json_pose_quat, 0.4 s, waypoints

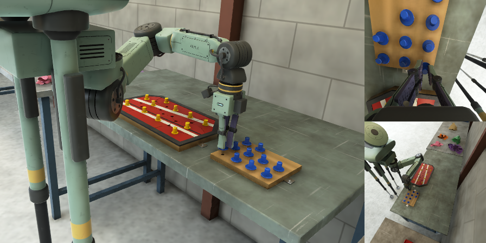R 522 -180 58, 0 0 -100, -99 -16 0, 11. Base. Camera -132 -711 446, 63 68 -37, 75 -66 6
{"arm": {"position": [0.522, -0.180, 0.058], "rotation": [0.001, -0.761, 0.648, -0.001], "gripper": 0.011}, "base": [0.000, 0.000, 0.000]}

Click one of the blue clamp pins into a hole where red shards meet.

{"arm": {"position": [0.529, -0.119, 0.096], "rotation": [0.001, -0.762, 0.648, -0.001], "gripper": 0.000}, "base": [0.001, 0.000, 0.000]}
